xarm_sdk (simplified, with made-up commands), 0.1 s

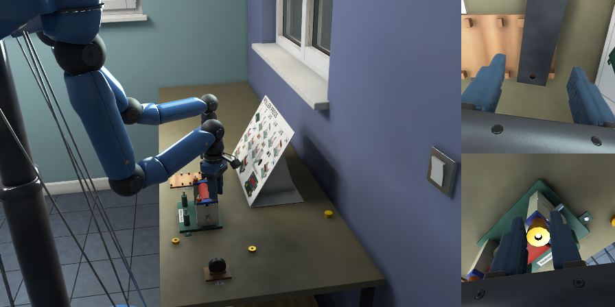R 451 -107 133, 0 0 -100, -80 -60 0, 27. L 592 230 105, 0 0 -100, 87 -50 0, 69. Base. Camera -77 -1279 868, 41 81 -42, 89 -46 -3
right.set_servo_cartesian([450.7, -107.5, 133.5, 180.0, -0.2, -53.3])
right.set_gripper_position(247)
left.set_servo_cartesian([592.4, 229.9, 104.7, 180.0, -0.2, 60.3])
left.set_gripper_position(621)
base.move(0.0, 0.0, 0.0)

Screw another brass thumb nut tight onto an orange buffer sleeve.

right.set_servo_cartesian([449.7, -103.6, 133.1, 179.9, -0.3, -53.4])
right.set_gripper_position(245)
left.set_servo_cartesian([592.3, 229.6, 104.8, 180.0, -0.3, 60.3])
base.move(-0.1, -0.2, 0.0)
